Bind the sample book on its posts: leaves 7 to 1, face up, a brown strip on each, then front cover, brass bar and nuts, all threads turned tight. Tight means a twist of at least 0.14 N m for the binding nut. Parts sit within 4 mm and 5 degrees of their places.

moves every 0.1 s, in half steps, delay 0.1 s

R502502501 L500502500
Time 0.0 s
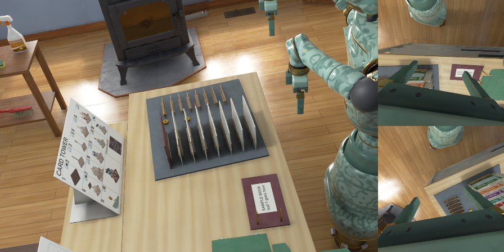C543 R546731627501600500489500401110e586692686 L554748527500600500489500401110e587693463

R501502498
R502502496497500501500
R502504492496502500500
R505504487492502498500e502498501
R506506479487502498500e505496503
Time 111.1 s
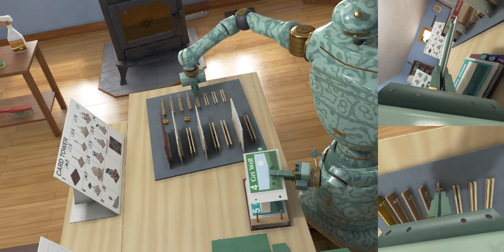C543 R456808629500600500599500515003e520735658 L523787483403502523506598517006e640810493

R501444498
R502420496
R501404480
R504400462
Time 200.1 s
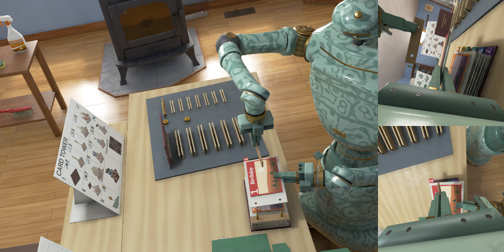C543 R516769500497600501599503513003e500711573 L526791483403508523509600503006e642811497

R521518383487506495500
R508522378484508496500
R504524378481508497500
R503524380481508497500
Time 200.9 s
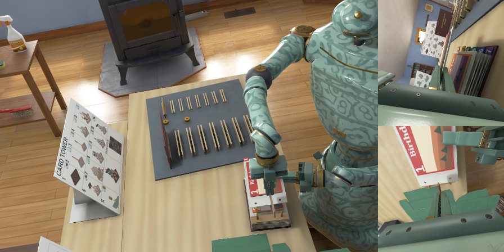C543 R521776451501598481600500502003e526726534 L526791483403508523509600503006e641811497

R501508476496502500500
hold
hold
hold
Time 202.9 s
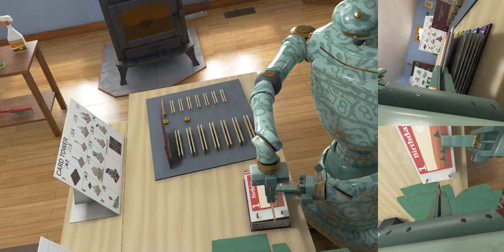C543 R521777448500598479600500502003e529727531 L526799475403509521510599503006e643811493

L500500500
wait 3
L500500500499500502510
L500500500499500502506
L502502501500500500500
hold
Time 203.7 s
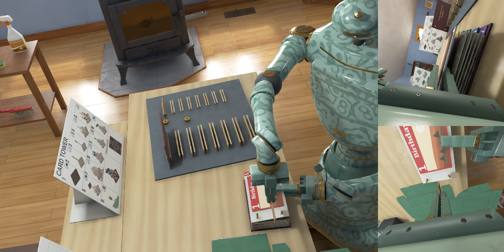C543 R521777448500598479600500502003e529727531 L526799475403508521509600503012e643811493

L504502500
L514502498
L530502495
L545500491e538498501
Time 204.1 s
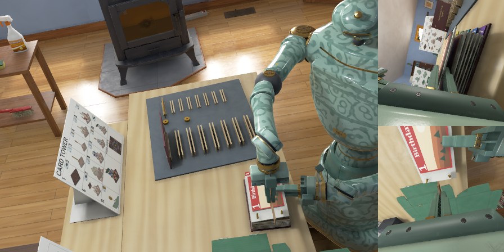C543 R521777448501598479600500502003e529727531 L527799474403509521509600503012e644811493

L547496491
L542490492
R497502505496506500500 L523472494496502500500
R495504515487516500500 L499446493489508503500
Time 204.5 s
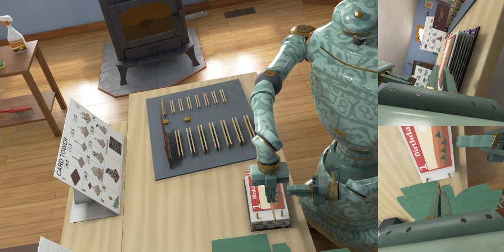C543 R521777448500598479600500501003e530727531 L536798472403509521509600503012e653810492

R490504529479526498500e417476570 L478438491481516506532
R487506538472536497500e417474579 L463452485470522510500
R487506543471540496500 L455466479463526510500e439474426
R486506545469540495500 L452470475459530510500e430468426
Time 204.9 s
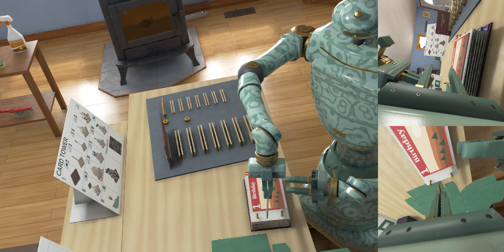C543 R518778454494593463598498478003e511722549 L531786469406508532503599484044e643806476

R486506545468540497500 L452470475458530512500
R486506545468542497500 L451470477458530512500
R488504541472538497500 L454470476461528511500
R491502536477532497500 L458474476463526510500
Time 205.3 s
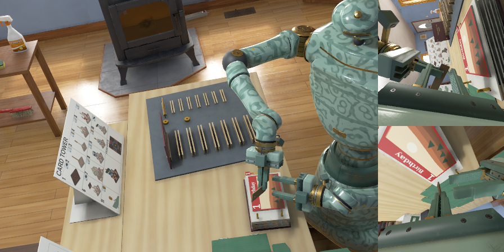C543 R515779463483583447588489453003e503719561 L521780464413512548489590458044e631799464

R492502525483522498500 L467480481469522509500
R495502513492512498500 L477486488479514505500
L488492494489508503500
R502502501498502499500 L496500498
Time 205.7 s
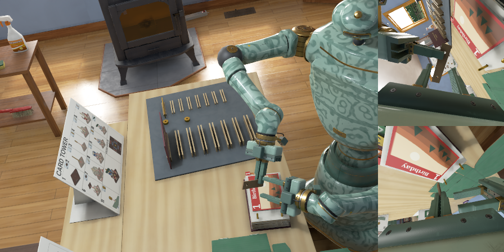C543 R513779469474576441578480441003e500720567 L514775460422519559475577442044e619788456

hold
hold
hold
L495502506497498501500
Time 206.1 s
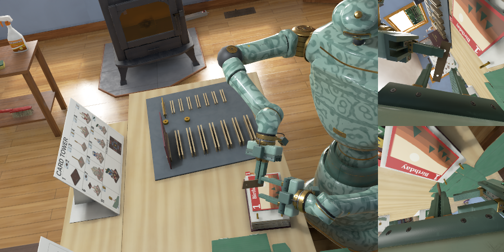C543 R513779469474576440578479440003e500720567 L513774460422520560473576441044e617788456

L485504512
L477508519497500501500
L472510524496500503500
L479506519497500501500
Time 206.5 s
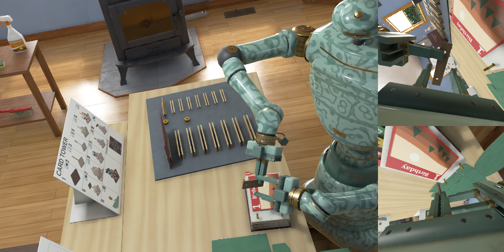C543 R513779469474576440578480440003e500720567 L509775463422520559473574439044e615788458

L487504512
hold
hold
L502500501500500500460
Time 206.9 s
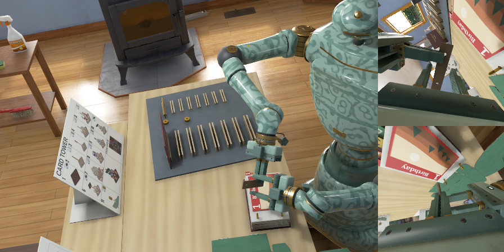C543 R513779469474576440578480440003e500720567 L507776465422521559473574438044e613787459

L502500501500500500460
L500502500500500500464
L500502500
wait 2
R501500503499500502519
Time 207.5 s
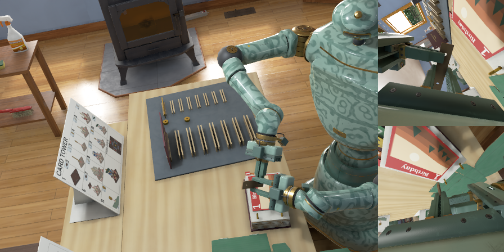C543 R513779469474576440578479440003e500720567 L507776465422520559473574439025e613787459

hold
hold
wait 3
R504494506
R508482515
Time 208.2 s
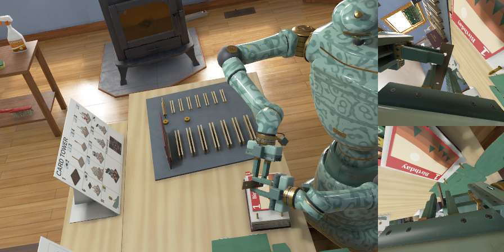C543 R513779469474576440578480440022e500720567 L506776465422521559473574439025e613787459

R506472528503498499500
R498470539505496498500 L502502501496500498500
R478478552508492497500 L502506496492502494500
R455490567515486497500 L505510489486502484500
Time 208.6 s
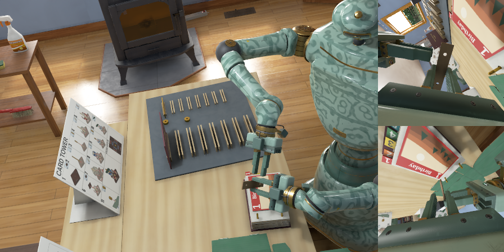C543 R513774475475577441578481441022e499716572 L507776465422521559473574438025e613787459

R437496576519482494500 L507514481477504475500
R428496580522482491500 L511518474469506468500
R426496583523482489500 L514522469465506462500
R426496583523480489500 L515522465464506461500
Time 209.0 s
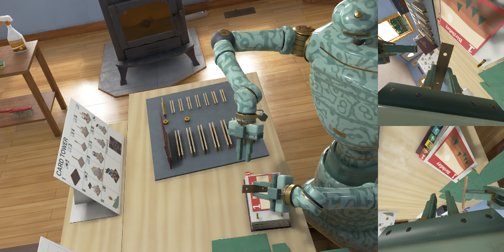C543 R501771490485585449584484449022e495715589 L508779461430544556483566427025e611779452

R425496585522478491500 L515520465464506461500
R425498585522478493500e501500543 L517518466465504462500
R424498587522478493500e502498535 L518518464464504461500
R426498588521480495500e502502528 L518518464464506461500
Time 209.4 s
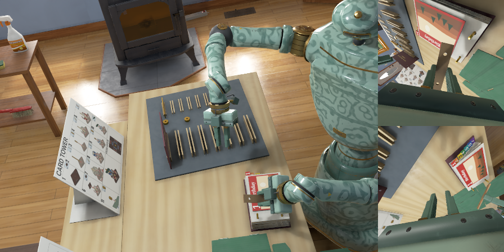C543 R482770511500593464592485463022e495717604 L512784452452579540498544410025e604762445

R428498589519480498500e500508522 L518516464464506461500
R427500591520478501500e500508518 L516514463464506461500
R426502592521478504506e503502517 L516514463467506463500
R427502595520478506500 L516520468468504466500
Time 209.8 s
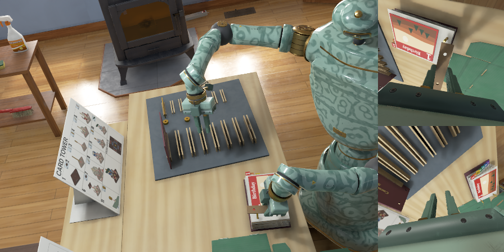C543 R468769528506597475596488475022e495718608 L515787445477595520503521402025e597752447

R426502597519478507500 L514524473473504473500
R426502597521478508500 L509526482482504482500
R430504590521480508500 L505522491490502488500
R435502584518482509500 L504518497
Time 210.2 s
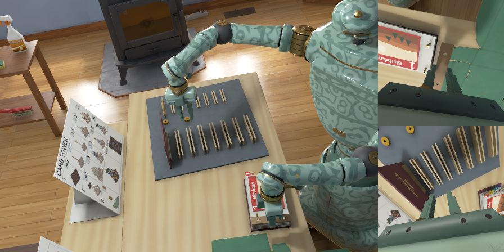C543 R452769548504599489599494491028e495719611 L518791438497600501502502400025e589747453

R450502567514486507500 L502512501
R467502546511492505500
R480502526506496505500
hold
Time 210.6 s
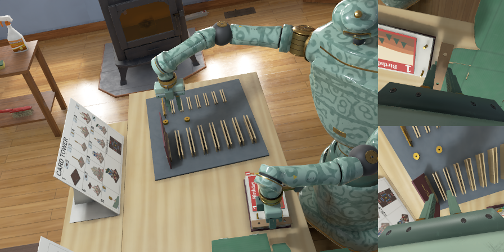C543 R440769563501600499600499501028e495720611 L518793438500600500502500400025e588747454

R498502504502500501500
hold
hold
L502502510
